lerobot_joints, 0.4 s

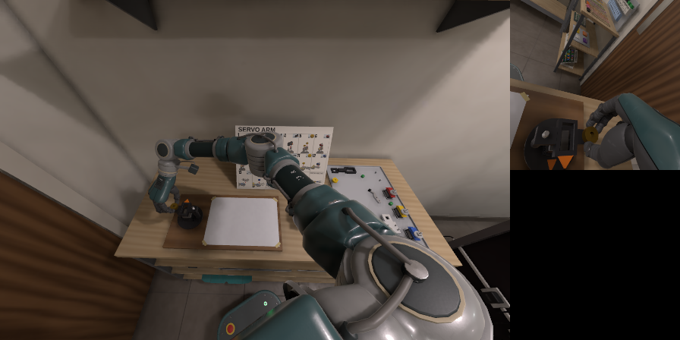R joints 73 12 -90 58 115 -72 -86, 542 80 124, 0 0 -100, -55 83 0, 18, tips 14 30 124, 25 63 126, 7 63 125, -10 40 63, -21 39 57. Torso joints 786. Base. Head -29 50. Camera 123 -38 703, 56 -31 -77, -49 -87 0
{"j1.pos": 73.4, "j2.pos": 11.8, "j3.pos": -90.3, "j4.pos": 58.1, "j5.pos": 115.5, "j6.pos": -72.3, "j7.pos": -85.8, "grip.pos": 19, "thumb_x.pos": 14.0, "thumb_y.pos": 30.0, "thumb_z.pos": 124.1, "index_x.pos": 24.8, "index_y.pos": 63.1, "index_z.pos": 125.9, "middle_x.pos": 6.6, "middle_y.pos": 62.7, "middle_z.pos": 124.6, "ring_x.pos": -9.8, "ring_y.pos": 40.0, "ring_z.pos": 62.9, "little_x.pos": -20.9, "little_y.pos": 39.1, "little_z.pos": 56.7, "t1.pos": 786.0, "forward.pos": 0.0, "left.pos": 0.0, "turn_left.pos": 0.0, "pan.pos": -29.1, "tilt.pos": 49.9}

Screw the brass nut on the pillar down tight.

{"j1.pos": 77.3, "j2.pos": 23.0, "j3.pos": -99.4, "j4.pos": 81.0, "j5.pos": 101.1, "j6.pos": -41.8, "j7.pos": -35.3, "grip.pos": 3, "thumb_x.pos": 17.3, "thumb_y.pos": 45.3, "thumb_z.pos": 120.2, "index_x.pos": 23.1, "index_y.pos": 54.5, "index_z.pos": 123.2, "middle_x.pos": 5.7, "middle_y.pos": 57.1, "middle_z.pos": 122.9, "ring_x.pos": -9.8, "ring_y.pos": 39.9, "ring_z.pos": 58.2, "little_x.pos": -20.6, "little_y.pos": 39.2, "little_z.pos": 53.1, "t1.pos": 785.6, "forward.pos": -0.1, "left.pos": 0.0, "turn_left.pos": 0.0, "pan.pos": -29.0, "tilt.pos": 50.0}
